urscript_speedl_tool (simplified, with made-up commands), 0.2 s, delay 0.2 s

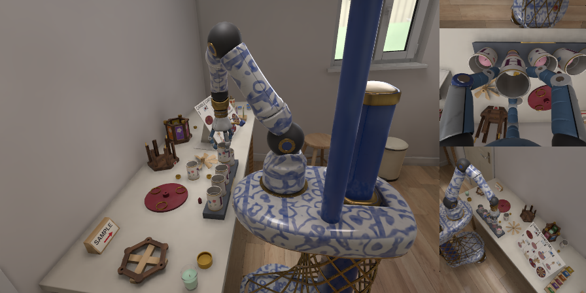R -24 504 977, -1 100 -1, -66 -2 -75, 53, tips 0 -34 147, 30 17 146, -30 18 146. Base. Camera 1491, -4 46 89, 100 8 0

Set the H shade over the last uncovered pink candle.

speedl(in_tool([0.002, 0.000, 0.055, 0.07, 0.02, 0.00]), a=5)
rq_move(187)
set_thumb([0.000, 0.000, 0.000])
set_index([0.000, 0.000, 0.000])
set_middle([0.000, 0.000, 0.000])
set_base([0.000, 0.000, 0.00])
